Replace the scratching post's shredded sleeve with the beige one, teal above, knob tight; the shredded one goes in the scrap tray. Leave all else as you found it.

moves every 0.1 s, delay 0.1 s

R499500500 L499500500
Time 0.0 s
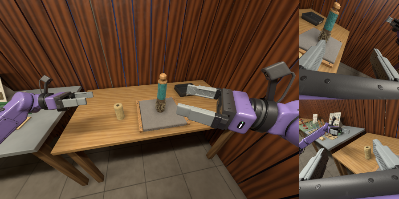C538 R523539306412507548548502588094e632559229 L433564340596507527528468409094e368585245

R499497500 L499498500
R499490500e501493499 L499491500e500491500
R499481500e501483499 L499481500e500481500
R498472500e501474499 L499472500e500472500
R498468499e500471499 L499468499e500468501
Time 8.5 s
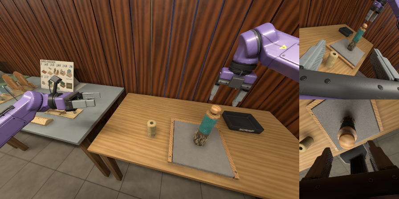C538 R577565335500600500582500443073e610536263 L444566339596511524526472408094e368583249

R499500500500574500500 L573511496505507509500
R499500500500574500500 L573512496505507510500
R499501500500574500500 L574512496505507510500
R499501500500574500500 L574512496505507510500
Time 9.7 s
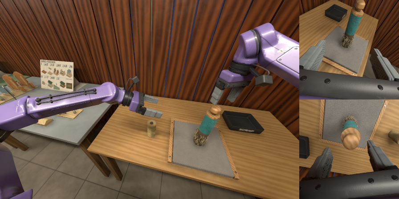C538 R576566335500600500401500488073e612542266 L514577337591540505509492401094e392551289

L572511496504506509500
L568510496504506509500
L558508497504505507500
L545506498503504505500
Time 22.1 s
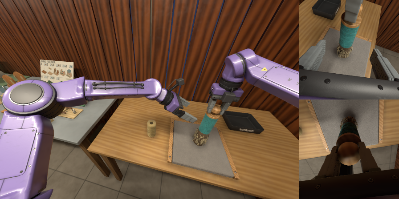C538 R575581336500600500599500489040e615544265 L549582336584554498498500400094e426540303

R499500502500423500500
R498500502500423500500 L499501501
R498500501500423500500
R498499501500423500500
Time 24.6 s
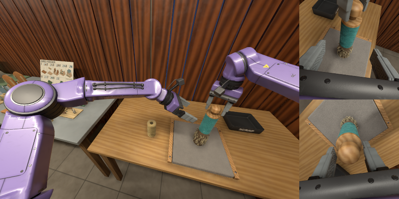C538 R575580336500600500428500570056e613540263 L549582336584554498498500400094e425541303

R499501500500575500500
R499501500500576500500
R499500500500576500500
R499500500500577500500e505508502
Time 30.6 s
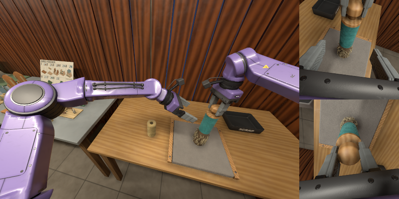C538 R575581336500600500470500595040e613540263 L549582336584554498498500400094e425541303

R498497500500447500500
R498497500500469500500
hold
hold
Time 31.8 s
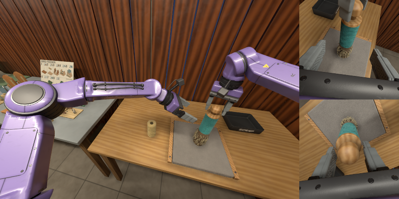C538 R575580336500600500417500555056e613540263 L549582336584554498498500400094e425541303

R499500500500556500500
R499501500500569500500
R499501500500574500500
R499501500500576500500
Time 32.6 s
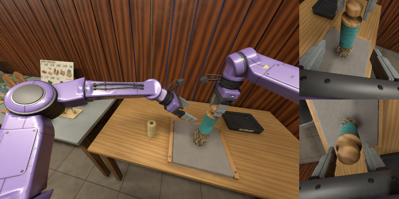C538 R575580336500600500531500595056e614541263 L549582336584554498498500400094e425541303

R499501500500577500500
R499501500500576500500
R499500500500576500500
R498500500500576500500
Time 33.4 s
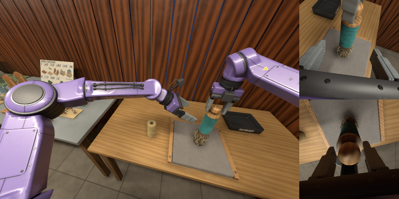C538 R575581336500600500592500460056e615545265 L549582336584554498498500400094e425541303

R499500500500577500500e503510504
R499500500500576500500
R499500500500576500500
R499501500500576500500
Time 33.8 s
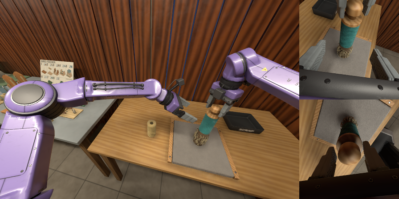C538 R575581336500600500532500405056e615547266 L549582336584554498498500400094e425541303

R499500500500577500500
R499501500500577500500
R499500500499577500500
R499501500499576500500
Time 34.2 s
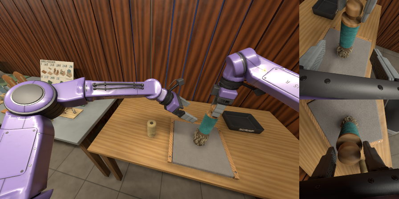C538 R575581336500600500451500413056e616549267 L549582336584554498498500400094e425541303

R499500500499576500500
R499501500500576500500
R499500500500564500500
R499500500500542500500
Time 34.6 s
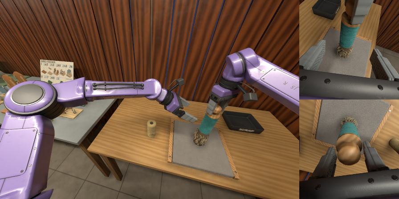C538 R575581336500600500403500477056e616552268 L549582336584554498498500400094e425541303

R499500500500521500500
hold
R499500500500502500460
R499500500500500500460
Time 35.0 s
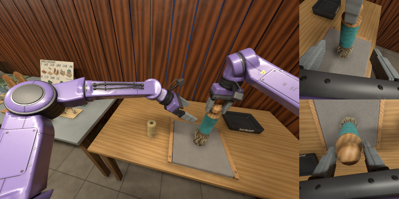C538 R575581336500600500401500514056e616553269 L549582336584554498498500400094e425541303

R499500500500500500460
R499500500500500500490
R499500500500487500490
R499500500500465500490
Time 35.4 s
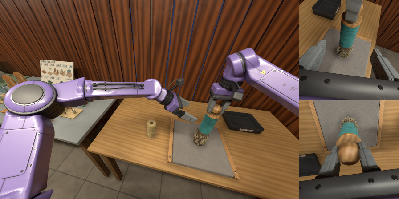C538 R575581336500600500401500514040e616553269 L549582336584554498498500400094e425541303

R499500500500444500500
R499500500500431500500
R499500500500426500500
R499500500500424500500
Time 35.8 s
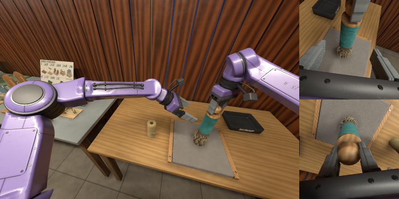C538 R575581336500600500409500458040e616551268 L549582336584554498498500400094e425541303

R499500500500424500500
R499500500500424500500
R499500500500423500500
R499500500500423500500
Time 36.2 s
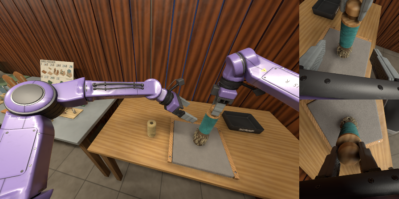C538 R575581336500600500469500405040e616548267 L549582336584554498498500400094e425541303

R499500501500423500500e501497496
R499500501501423500500
R499500501501423500500
R499500501501423500500
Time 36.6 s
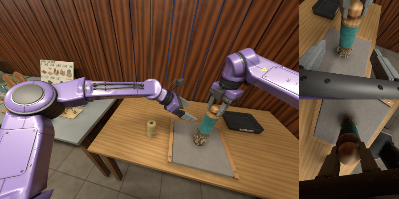C538 R575581336500600500550500413040e615547266 L549582336584554498498500400094e425541303

R499500501501424500500
R499500501501424500500
R499500501500423500500
R499500501500423500500
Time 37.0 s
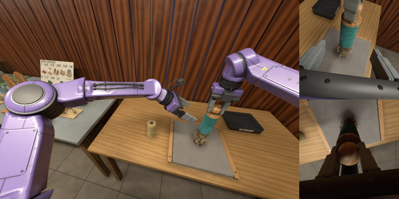C538 R575581336500600500598500479040e615545265 L549582336584554498498500400094e425541303

R499500501500423500500
R499500501500423500500
R499500501500423500500
R498500501500423500500
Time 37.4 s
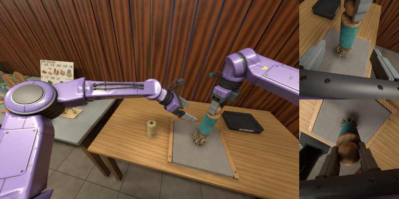C538 R575581336500600500581500558040e614542264 L549582336584554498498500400094e425541303

R498499501500424500500
R498499501500424500500
R498498501500423500500
R498498501500423500500e500499498
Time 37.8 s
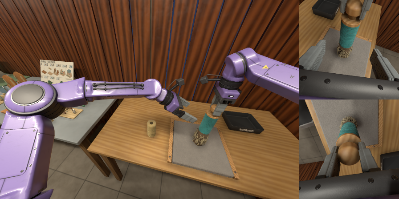C538 R575581336500600500512500599040e613541263 L549582336584554498498500400094e425541303

R498498501500423500500
R498497501500423500500
R498497500500436500500
R498497500500458500500
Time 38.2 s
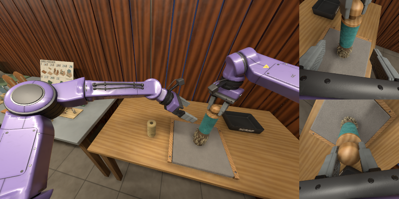C538 R575580336500600500434500575040e613540263 L549582336584554498498500400094e425541303

hold
hold
hold
hold
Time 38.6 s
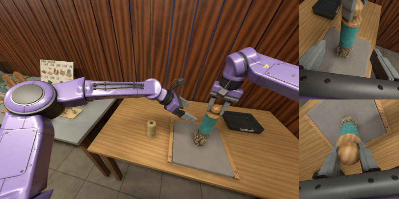C538 R575580336500600500417500556040e612539263 L549582336584554498498500400094e425541303

R498497500500500500516
hold
hold
hold
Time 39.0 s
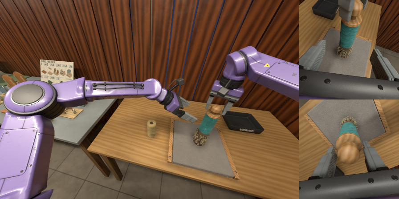C538 R575579336500600500417500555056e613539263 L549582336584554498498500400094e425541303

R500501500500504500500
R500501500500523500500
R499500500500545500500
R499500500500563500500
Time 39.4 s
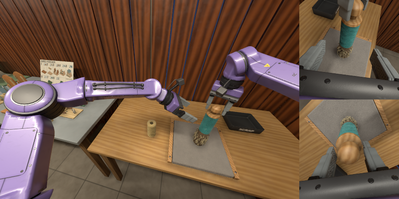C538 R575580336500600500424500565056e613539263 L549582336584554498498500400094e425541303

R499500500500572500500
R499501500500575500500
R499501500500577500500
R499501500500577500500e504507502
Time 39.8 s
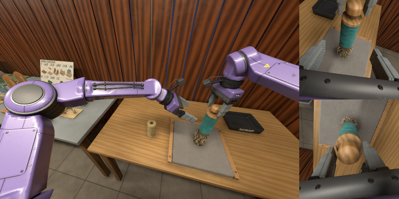C538 R575580336500600500489500599056e613540263 L549582336584554498498500400094e425541303

R499500500500577500500
R499500500500577500500
R499500500500576500500
R499501500500576500500
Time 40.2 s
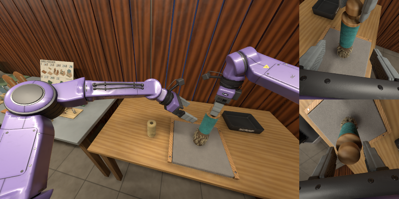C538 R575580336500600500567500574056e614542264 L549582336584554498498500400094e425541303

R499501500500576500500
R499500500500577500500
R499500500500577500500
R499500500500577500500e504509503
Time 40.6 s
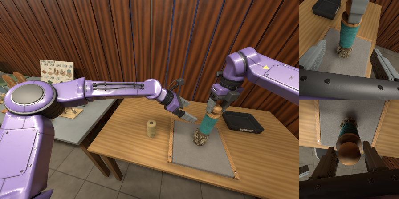C538 R575580336500600500600500501056e614543264 L549582336584554498498500400094e425541303

R499500500500577500500
R499501500500577500500
R499501500500576500500
R498501500500576500500
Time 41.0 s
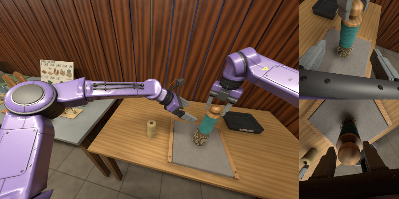C538 R575580336500600500567500426056e615546265 L549582336584554498498500400094e425541303

R498500500500576500500
R499500500500577500500
R499501500500577500500
R499501500500577500500
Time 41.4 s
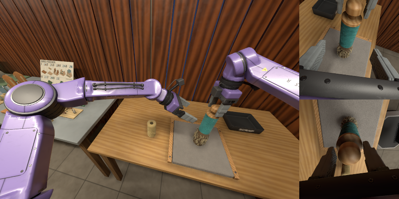C538 R575580336500600500491500400056e615548266 L549582336584554498498500400094e425541303

R499501500500577500500
R499500500499577500500
R499500500500576500500
R499500500500576500500
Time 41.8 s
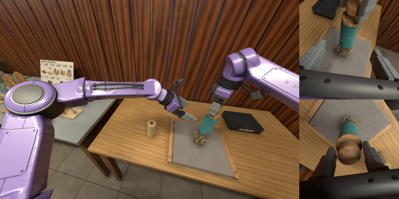C538 R575581336500600500420500440056e616550267 L549582336584554498498500400094e425541303

R499500500500572500500e503513504
R499501500500554500500
hold
R499500501500513500500
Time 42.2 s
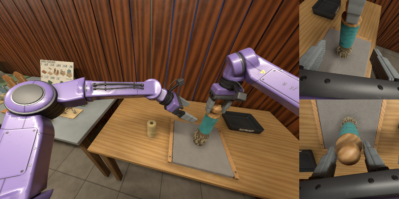C538 R575581336500600500400500508056e616553269 L549582336584554498498500400094e425541303

R499500500500504500460
R499500500500501500460
R499500500500500500460
R499500500500500500490
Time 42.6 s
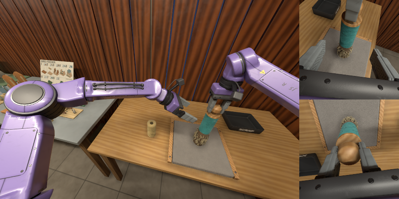C538 R575581336500600500401500514040e616553269 L549582336584554498498500400094e425541303

R498500500500496500490
R498500500500476500490
R498500500500454500500
R499500500500436500500
R499500500500428500500
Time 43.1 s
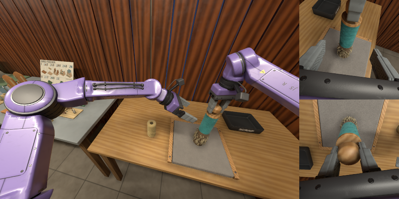C538 R575581336500600500401500486040e616553269 L549582336584554498498500400094e425541303

R499500500500425500500
R499500500500424500500
R499500500500423500500
R499500500500423500500
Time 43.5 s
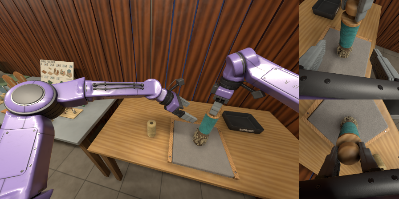C538 R575581336500600500442500419040e616550268 L549582336584554498498500400094e425541303

R499500500500423500500
R500500500500423500500
R500500501500423499500
R500500501500424499500
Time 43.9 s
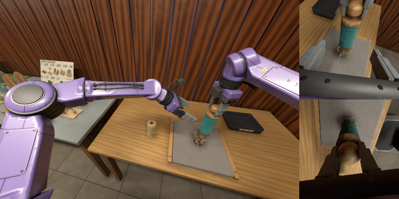C538 R575581336499600500521500402040e615547266 L549582336584554498498500400094e425541303

R500500501501424500500
R500500501501423500500
R499500501501423500500
R499500501501423500500
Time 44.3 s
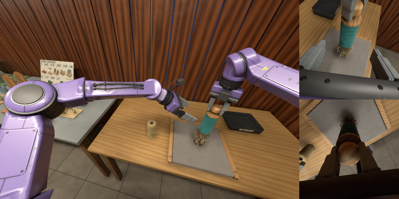C538 R575580336500600500586500450040e615545265 L549582336584554498498500400094e426541303

R499500502501423500500
R499500502500423500500
R499500502500423500500
R499500502500424500500e501499498
